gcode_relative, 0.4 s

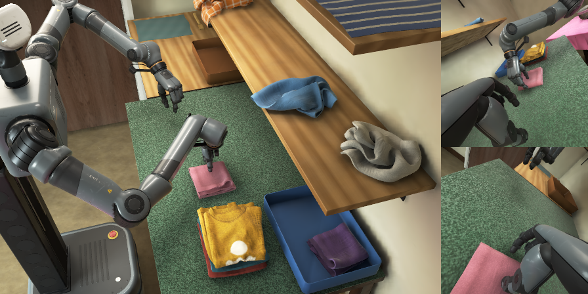R 575 -86 37, -1 -14 -99, 13 98 -14, 28, tips 17 16 123, 26 77 125, 6 44 75, -13 40 66. L 496 150 138, 3 -23 -97, -51 83 -21, 27, tips 17 -17 124, 26 -76 125, 6 -44 75, -13 -40 66. Base. Camera 345 -1092 1070, 19 71 -68, 96 -28 -2

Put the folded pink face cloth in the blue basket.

T1 G91 G1 X-0.4 Y-1.3 Z-9.6 A0.0 B0.0 C0.0 S28.2
T2 G91 G1 X0.0 Y0.0 Z0.0 A0.0 B0.0 C0.0 S26.8
